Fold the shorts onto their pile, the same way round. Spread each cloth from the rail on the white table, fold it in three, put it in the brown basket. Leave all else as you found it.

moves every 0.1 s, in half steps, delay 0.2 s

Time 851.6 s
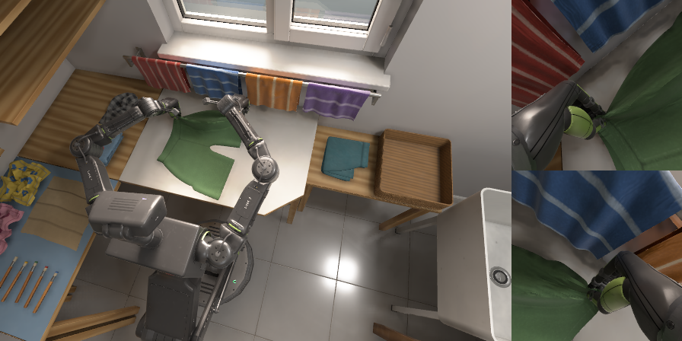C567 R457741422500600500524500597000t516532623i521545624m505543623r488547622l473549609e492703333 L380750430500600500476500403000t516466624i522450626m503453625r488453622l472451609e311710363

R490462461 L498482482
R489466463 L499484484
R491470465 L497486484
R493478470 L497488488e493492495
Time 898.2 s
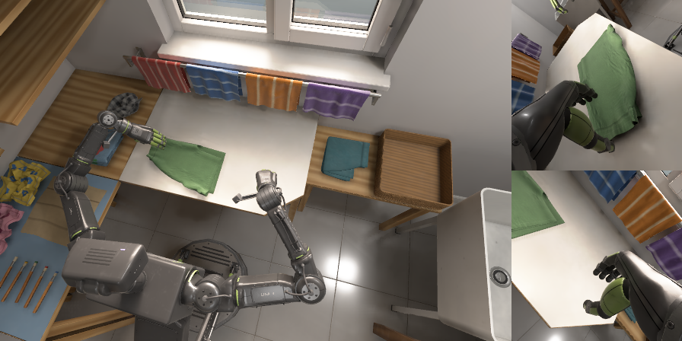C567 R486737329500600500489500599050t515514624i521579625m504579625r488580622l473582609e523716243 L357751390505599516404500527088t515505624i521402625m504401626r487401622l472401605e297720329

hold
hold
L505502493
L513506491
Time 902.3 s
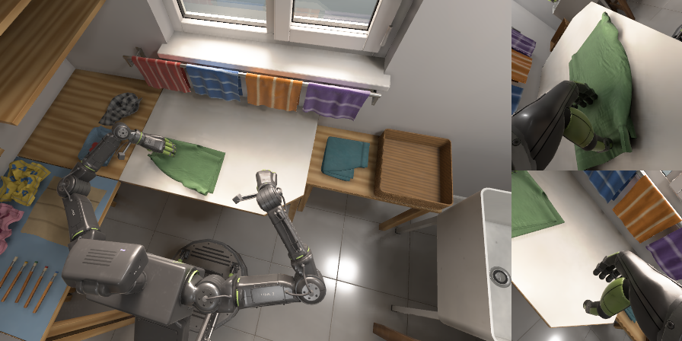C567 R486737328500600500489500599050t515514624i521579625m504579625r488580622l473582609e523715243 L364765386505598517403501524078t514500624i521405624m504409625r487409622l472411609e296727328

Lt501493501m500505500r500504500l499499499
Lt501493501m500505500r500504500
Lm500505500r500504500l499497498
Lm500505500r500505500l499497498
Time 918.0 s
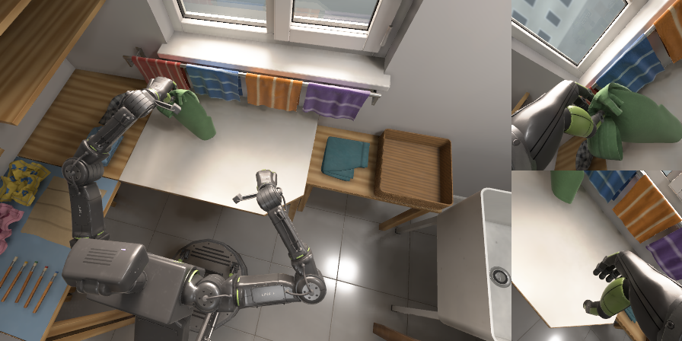C567 R486737329500600500489500599050t515514624i521579625m504579625r488580622l473582609e523715243 L402686403489595529477526406000t522453619i521434624m504451626r488453622l472414610e343676325

hold
hold
hold
hold
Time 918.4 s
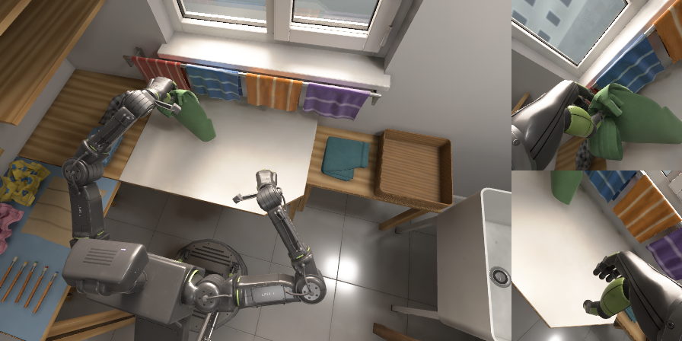C567 R486737329500600500489500599050t515514624i521579625m504579625r488580622l473582609e523715243 L402686403489595529477526406000t522453619i521434624m504451626r488453622l472414610e343676325

hold
hold
hold
hold
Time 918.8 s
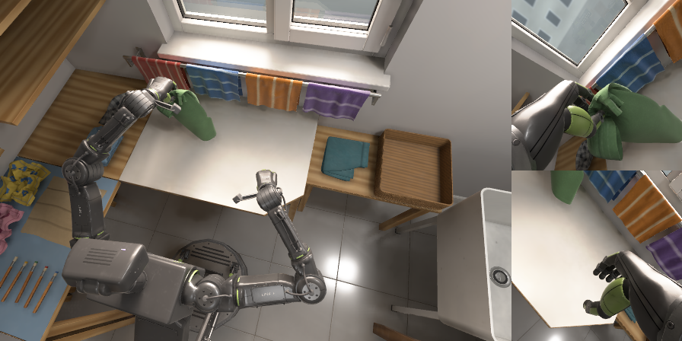C567 R486737329500600500489500599050t515514624i521579625m504579625r488580622l473582609e523715243 L402686403489595529477526406000t522453619i521434624m504451626r488453622l472414610e343676325

L501504508502500498500
L502514518506500497500
L504526522508500497500
L504532520510500497500
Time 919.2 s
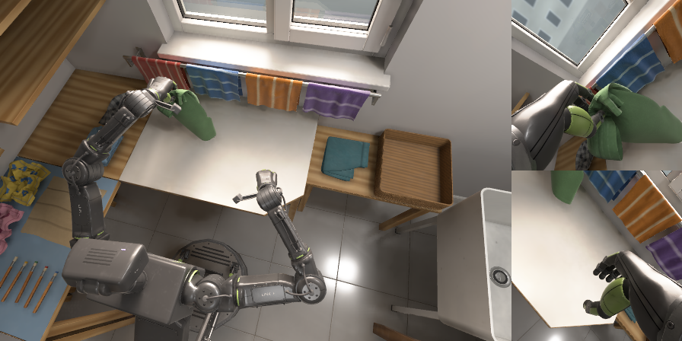C567 R486737329500600500489500599050t515514624i521579625m504579625r488580622l473582609e523715243 L402687405490595530477527406000t522453619i521434624m504451626r488453622l472414610e343678326

L499534508510500497500
L493536491e466506503
L489536469
R498496498 L488532453
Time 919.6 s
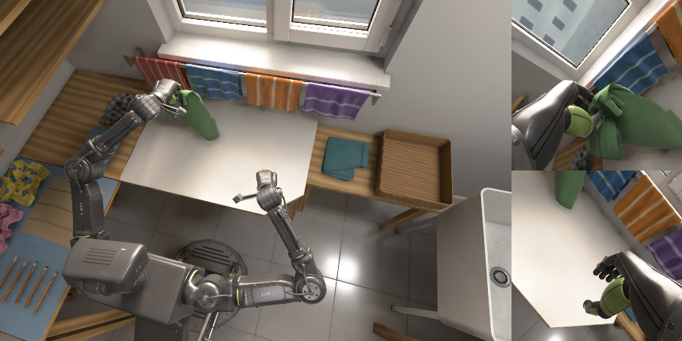C567 R486737329500600500489500599050t515514624i521579625m504579625r488580622l473582609e523715243 L403694408491593536478534408000t522453619i521434624m504451626r488453622l472414610e338681328

L485532445
L485534445
L485536449
L485536451e469500495
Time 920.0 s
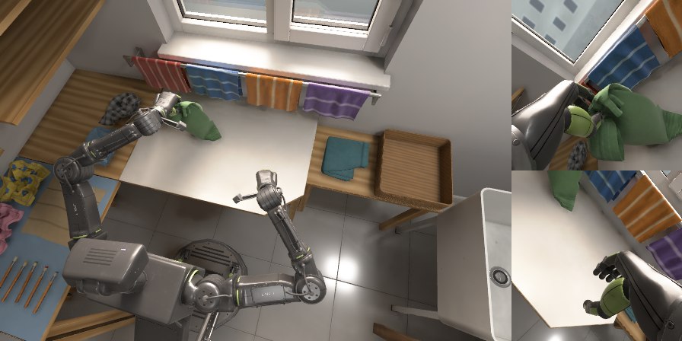C567 R486737329500600500489500599050t515514624i521579625m504579625r488580622l473582609e523715243 L401703398491593537478534409000t522453619i521434624m504451626r488453622l472414610e328681328

L488534455498500500500e473498492
L488534455496500500500
L486534453
L486534455
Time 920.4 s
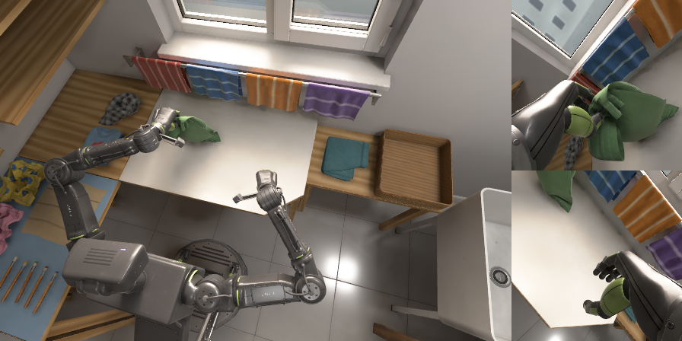C567 R486737329500600500489500599050t515514624i521579625m504579625r488580622l473582609e523715243 L398711388491593536478534409000t522453619i521434624m504451626r488453622l472414610e322681327

L488536455498500500500
L488536455496500500500
L488536457
L488536459496500500500e490502497
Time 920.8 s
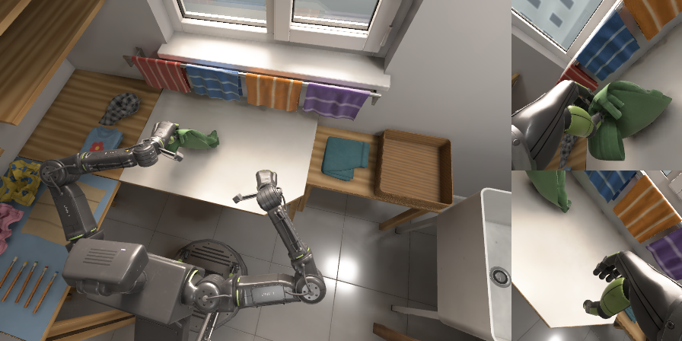C567 R486737329500600500489500599050t515514624i521579625m504579625r488580622l473582609e523715243 L396719378491593535477533408000t522453619i521434624m504451626r488453622l472414610e317683326

L488538457494500501500e492500497
L488538457494500501500
L488538461492500501500
L488542461492498503500
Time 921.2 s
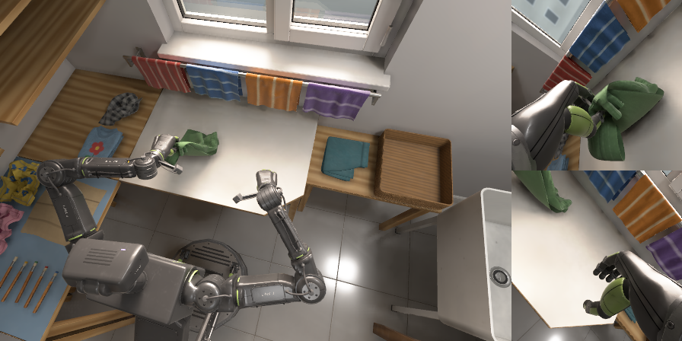C567 R486737329500600500489500599050t515514624i521579625m504579625r488580622l473582609e523715243 L394727370491594533477530407000t522453619i521434624m504451626r488453622l472414610e315684326

L489542463492498503500
L489542463492500503500
L489542463490500501500
L488542461490500501500e500508504
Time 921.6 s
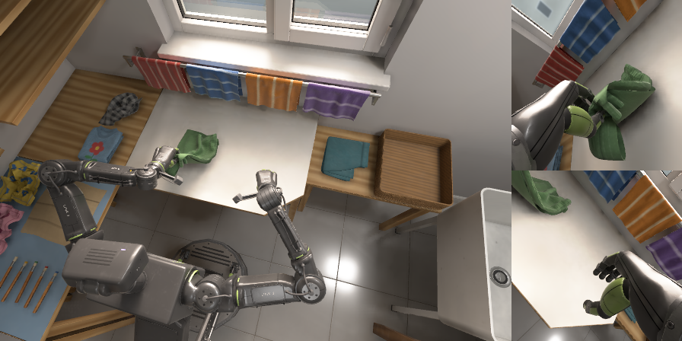C567 R486737329500600500489500599050t515514624i521579625m504579625r488580622l473582609e523715243 L392738361489596527477524406000t522453619i521434624m504451626r488453622l472414610e314687328

L489540463490500503500e504506504
L491540463490500503500e505510508
L491542463486500503500e505514510
L489542465482500504500e505514508
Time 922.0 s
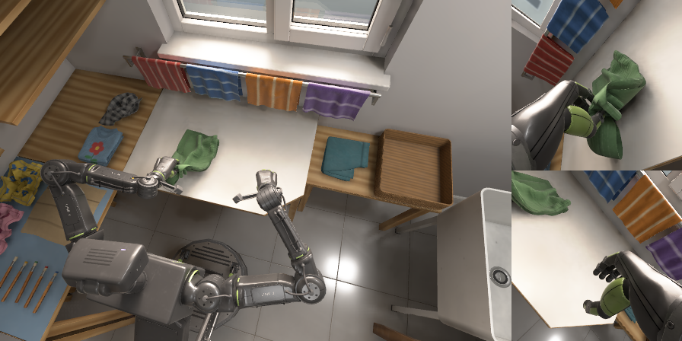C567 R486737329500600500489500599050t515514624i521579625m504579625r488580622l473582609e523715243 L389748353487597520477517404000t522453619i521434624m504451626r488453622l472414610e315689329

L489540469482500504500
L491534471484500503500
L494524476488500503500
L495518484492500503500
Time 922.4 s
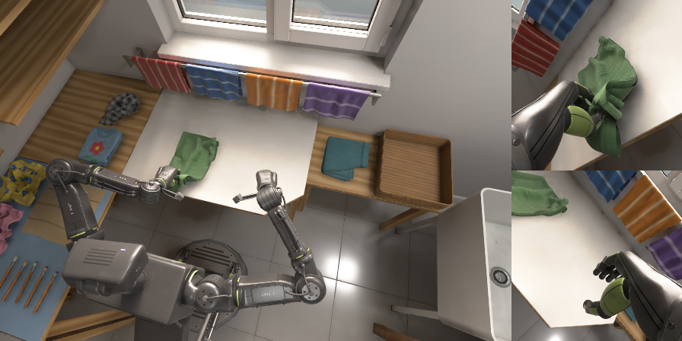C567 R486737329500600500489500599050t515514624i521579625m504579625r488580622l473582609e523715243 L388757345485598509476505403000t522453619i521434624m504452626r488453622l472414610e315692331

L495508490
L498502496
hold
hold
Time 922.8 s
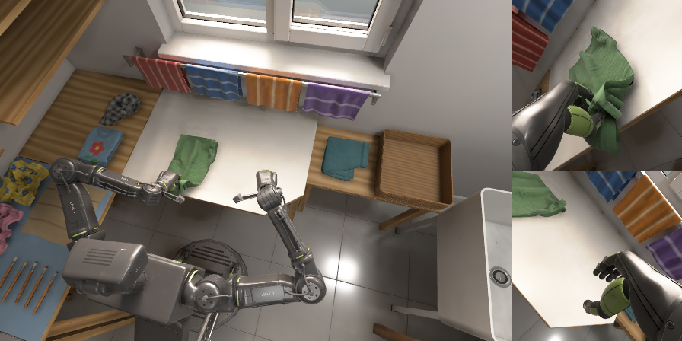C567 R486737329500600500489500599050t515514624i521579625m504579625r488580622l473582609e523715243 L387761342483599504476500403000t522453619i521434624m504452626r488453622l472414610e316693331

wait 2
L498502500
L498506500
L498508502500498500500
L498508502
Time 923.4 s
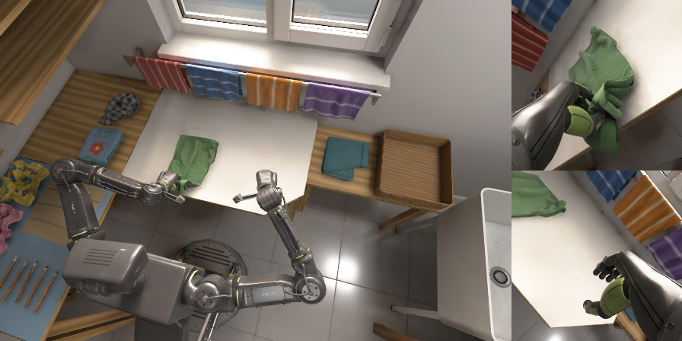C567 R486737329500600500489500599050t515514624i521579625m504579625r488580622l473582609e523715243 L387761342483599504476500403000t522453619i521434624m504452626r488453622l472414610e316694332

L498508502
L496508502
hold
hold
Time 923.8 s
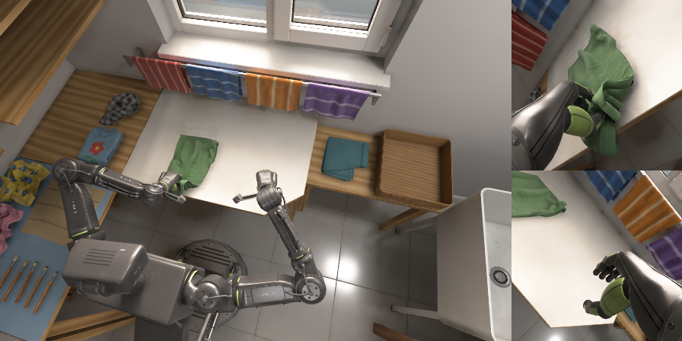C567 R486737329500600500489500599050t515514624i521579625m504579625r488580622l473582609e523715243 L387763343483599504477500403000t522453619i521434624m504452626r488453622l472414610e316695332

hold
L498498500
hold
hold
hold
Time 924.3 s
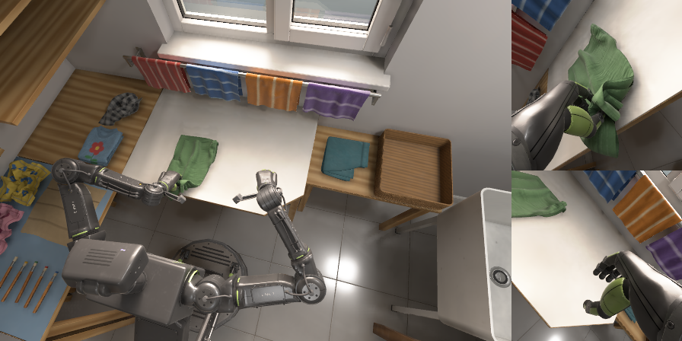C567 R486737329500600500489500599050t515514624i521579625m504579625r488580622l473582609e523715243 L387763343483599504477500403000t522453619i521434624m504452626r488453622l472414610e316695332

L498498500
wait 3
Lt498478487m502513492r500499500
Lt496494497i499506498m500497498r498487503l501497499
Lt493527507i500484502m500469502r498464503l501494498
Lt493546506i500471501m501458501r499454500l501494498
Lt494550504i500470500m502457498r500468498l500491497
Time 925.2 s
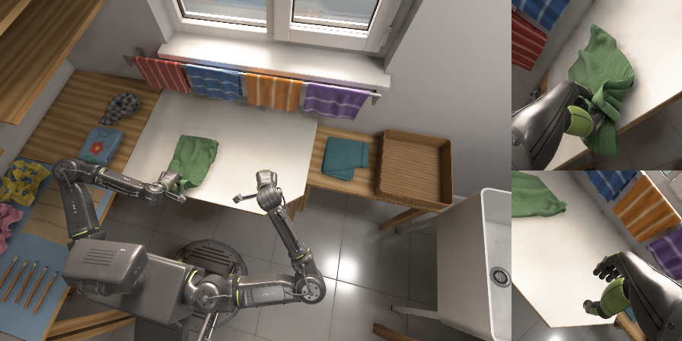C567 R486737329500600500489500599050t515514624i521579625m504579625r488580622l473582609e523715243 L387763343483598504477500403000t522453619i521432625m503449626r487446624l472412610e316695332

Lt497540497i500483499m502470495
Lt499515498i500495499m501488497r501493498
L498498498t500501500i500501500m500499500
Lr501496499
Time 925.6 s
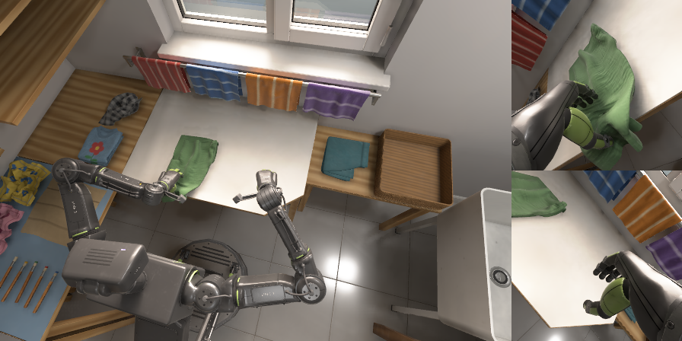C567 R486737329500600500489500599050t515514624i521579625m504579625r488580622l473582609e523715243 L387763343483598504477500403090t515507623i521402625m505401624r486408623l472405607e316695332

Lm499503501
hold
Lt500499500
hold
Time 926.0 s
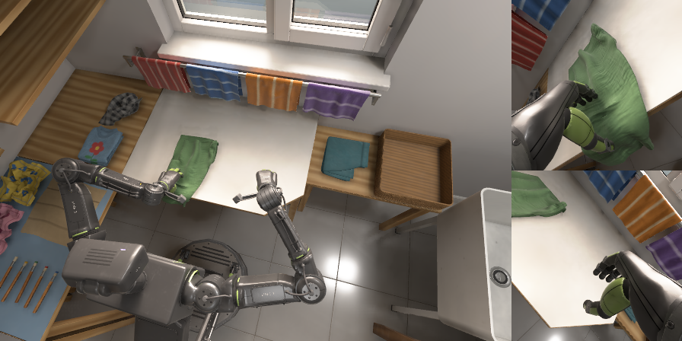C567 R486737329500600500489500599050t515514624i521579625m504579625r488580622l473582609e523715243 L387763343483598504477500403086t515504624i521403625m504403625r487403622l472404607e316695332

hold
hold
L496494498500500498500
L496488496
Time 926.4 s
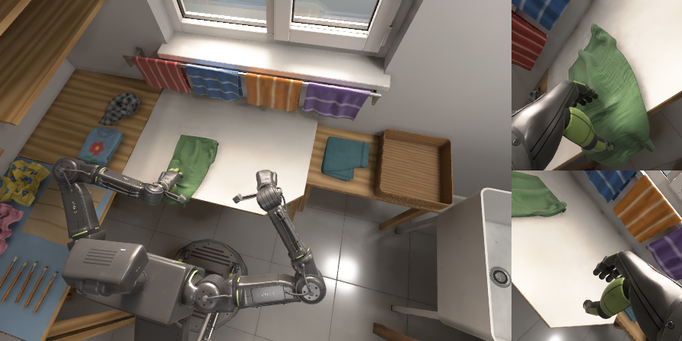C567 R486737329500600500489500599050t515514624i521579625m504579625r488580622l473582609e523715243 L387763343483598504477500403085t515503624i521403625m504403625r487403622l472404607e316695332

L496478496500500496500
L496470496499500494500
L496462496497500494500
L496458496497500494500
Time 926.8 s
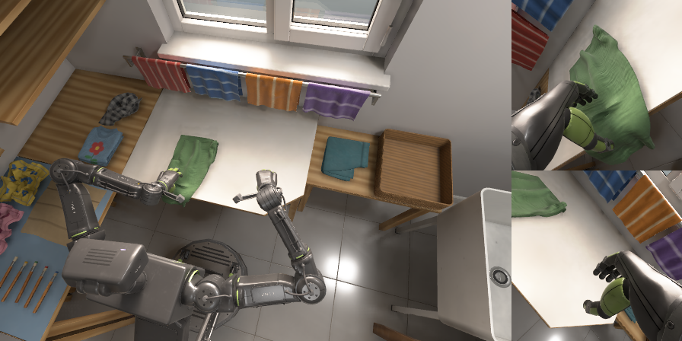C567 R486737329500600500489500599050t515514624i521579625m504579625r488580622l473582609e523715243 L387760343485599504477500403085t515503624i521403625m504403625r487403622l472404607e314694331

L496460496499500494500
L496464496499500494500
L498472496
L498480496500500496500
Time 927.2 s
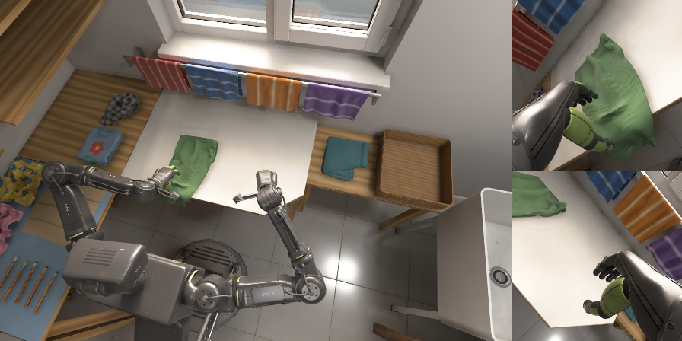C567 R486737329500600500489500599050t515514624i521579625m504579625r488580622l473582609e523715243 L386751342490599503477500403085t515503624i521403625m504403625r487403622l472404607e309691328

L498488498
hold
hold
hold
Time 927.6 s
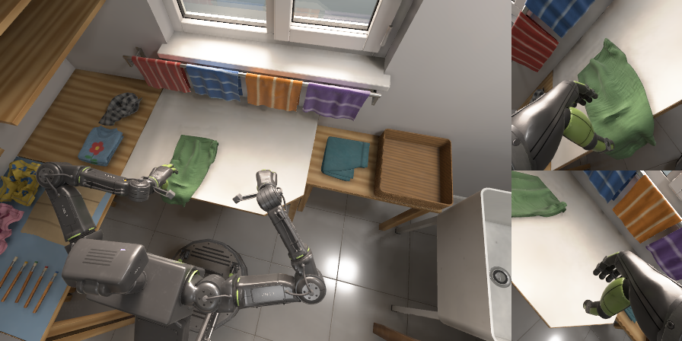C567 R486737329500600500489500599050t515514624i521579625m504579625r488580622l473582609e523715243 L386748341492600502477500403085t515503624i521403625m504403625r487403622l472404607e308691327

hold
hold
L498500500
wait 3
B497499500
B490496500
B479492500
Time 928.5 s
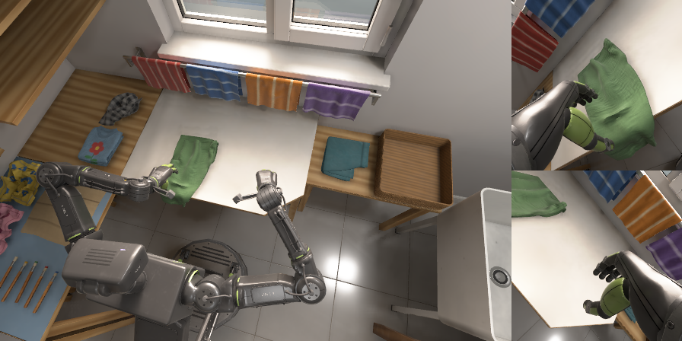C567 R486737329500600500489500599050t515514624i521579625m504579625r488580622l473582609e523715242 L386748342492600502477500403085t515503624i521403625m504403625r487403622l472404607e308691327

B467488500
B458484500
B450481499
B445479499
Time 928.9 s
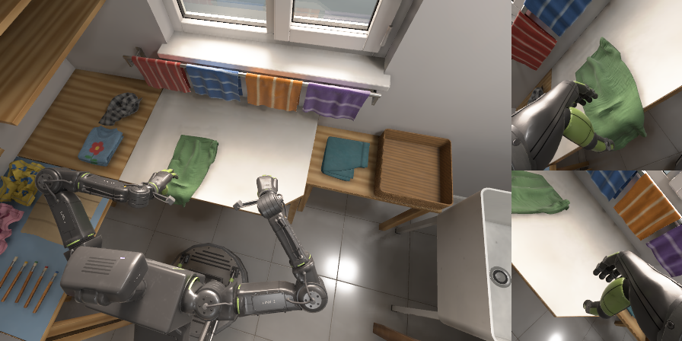C567 R487737318500600500489500599050t515514624i521579625m504579625r488580622l473582609e525715228 L388748330492600502477500403085t515503624i521403625m504403625r487403622l472404607e310690313

B441478500
B440477500
B440477500
B445479500
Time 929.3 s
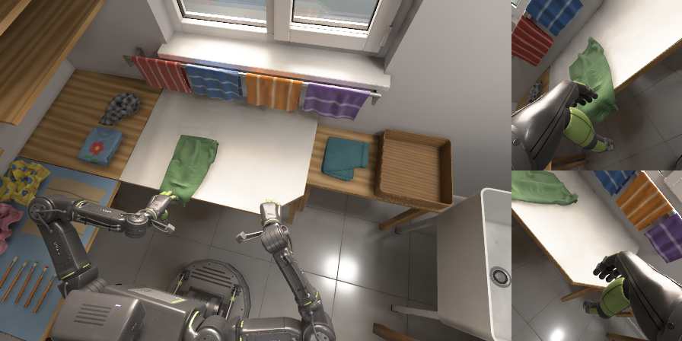C567 R491737294500600500489500599050t515514624i521579625m504579625r488580622l473582609e527715208 L391748307492600502477500403085t515503624i521403625m504403625r487403622l472404607e313691293

B450481499
L498500504498500500500 B457484499
B466488500
B476491500
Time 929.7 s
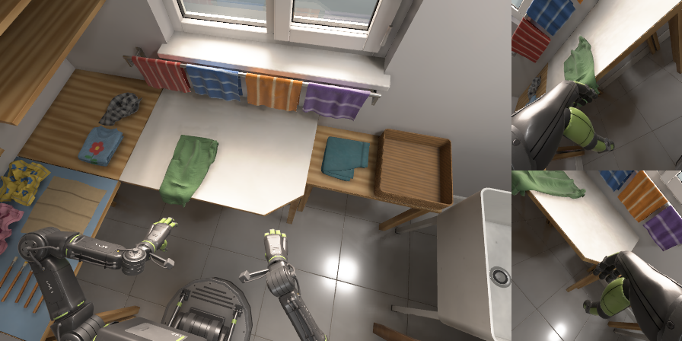C567 R494737265500600500489500599050t515514624i521579625m504579625r488580622l473582609e531715177 L395748278492600503476501403085t515503624i521403625m504403625r487403622l472404607e317691263

B488495500
L499502506
hold
hold
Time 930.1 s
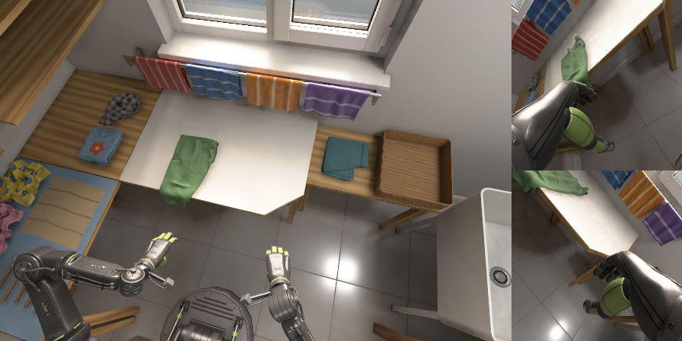C567 R495737255500600500489500599050t515514624i521579625m504579625r488580622l473582609e532715170 L396748269492600502476500403085t515503624i521403625m504403625r487403622l472404607e317691255

hold
hold
hold
hold
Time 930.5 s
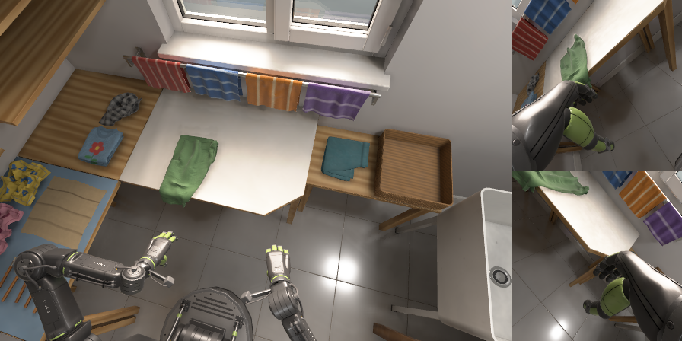C567 R495737257500600500489500599050t515514624i521579625m504579625r488580622l473582609e532715170 L396748270492600502476500403085t515503624i521403625m504403625r487403622l472404607e318691256

hold
L495500509504500498500t500509499i500493500m500491500r500490500l500493496
L494500519510500497500
L491502529516502494500i500493499m500492500l499493496
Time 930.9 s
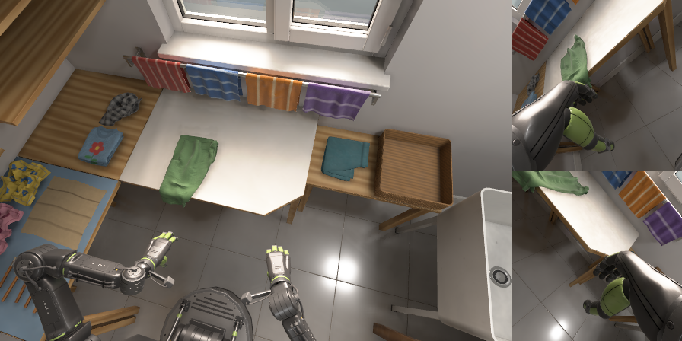C567 R496737256500600500489500599050t515514624i521579625m504579625r488580622l473582609e532715170 L396748270492600503476501403089t515505624i521402625m504401625r487401622l473403606e317691255

L488504539521502492500i500497499l499494497
L486506546523500490500
L486506548525500490500
L486508548527502489500
